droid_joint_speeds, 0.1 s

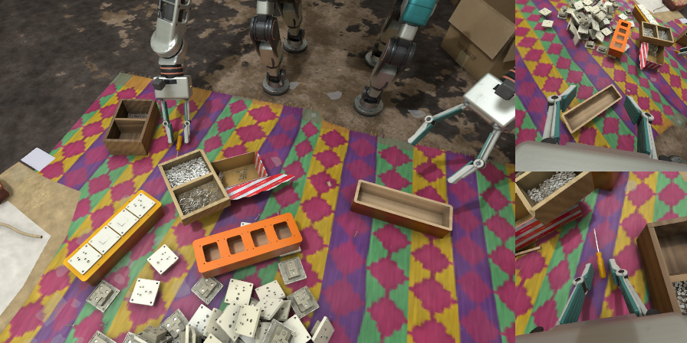R joints 45 12 -5 33 113 -21 72, 473 -368 26, 50 18 -84, 33 -94 0, 36. L joints 31 42 -28 92 69 -25 140, 504 295 226, 46 -45 -77, -71 -71 0, 104. Torso joints 10. Camera 1033 85 772, -55 -20 -81, -33 95 -1

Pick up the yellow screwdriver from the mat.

[0.02, -0.01, 0.02, -0.03, -0.01, -0.01, -0.01, 0.75, 0.01, 0.00, 0.00, -0.01, 0.00, 0.00, 0.00, 0.28, 0.000]
